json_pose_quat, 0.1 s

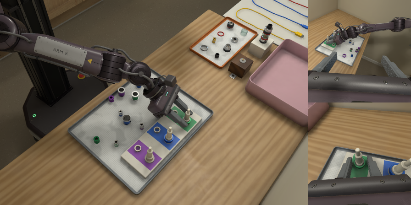R 769 -70 43, 77 17 -61, 22 -98 0, 36. L 535 186 316, 7 -89 -45, -96 -18 21, 110. Camera 952 -529 790, -32 49 -81, 81 59 4
{"right": {"position": [0.769, -0.070, 0.043], "rotation": [0.048, -0.893, -0.100, -0.436], "gripper": 0.036}, "left": {"position": [0.535, 0.186, 0.316], "rotation": [0.399, 0.690, -0.501, 0.338], "gripper": 0.110}}

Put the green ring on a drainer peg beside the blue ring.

{"right": {"gripper": 0.039}, "left": {"position": [0.535, 0.185, 0.316]}}
